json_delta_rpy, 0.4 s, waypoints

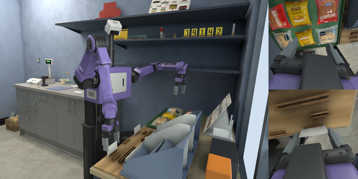R 357 -274 901, 7 1 -100, 18 -98 0, 92. L 440 400 1112, -1 0 -100, -17 -99 0, 94. Base. Camera 964 -866 1359, -61 78 -17, 78 62 3

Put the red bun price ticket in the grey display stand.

{"right": {"position": {"x": -0.4, "y": -0.1, "z": 10.8}, "grip": 0.85}, "left": {"position": {"x": -0.7, "y": -0.5, "z": -0.1}, "rotation": {"roll": 0.1, "pitch": 0.0, "yaw": 0.1}}, "base": {"forward": 0.6, "left": 0.0, "turn_left": 0.1}}
